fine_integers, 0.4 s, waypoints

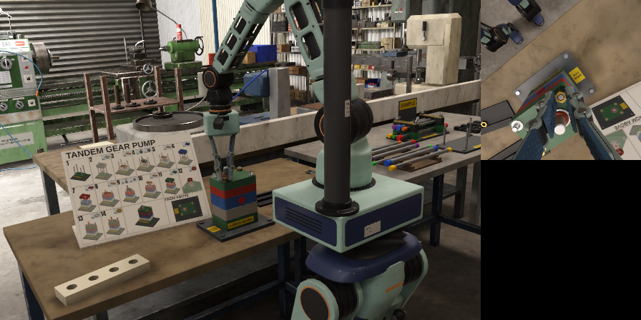R 404 101 192, 0 0 -100, 38 93 0, 16. Base. Camera -723 800 608, 80 -54 -27, -57 -82 -5
40352,10126,19205,-6041,-30812,33,1637,0,0,0

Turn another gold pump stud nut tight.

40349,10125,19216,-19654,-24473,4,1302,10,14,0
